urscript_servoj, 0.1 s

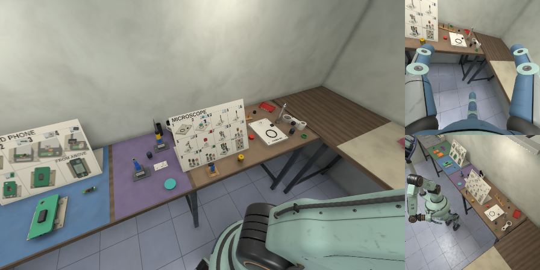R joints 159 29 119 63 92 -49, -248 -324 1145, 66 -69 -30, -74 -66 -11, 142, tips 0 -82 147, 71 41 147, -71 41 147. Torso joints 290. Base. Camera 29 153 1543, 50 -49 -72, -70 -71 0
servoj([2.7799, 0.5018, 2.0830, 1.0926, 1.5977, -0.8609])
rq_move(0)
set_thumb([0.000, -0.082, 0.147])
set_index([0.071, 0.041, 0.147])
set_middle([-0.071, 0.041, 0.147])
set_torso([0.290])
set_base([0.000, 0.000, 0.0000])

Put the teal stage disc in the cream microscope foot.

set_thumb([0.000, -0.081, 0.147])
set_index([0.070, 0.041, 0.147])
set_middle([-0.070, 0.041, 0.147])
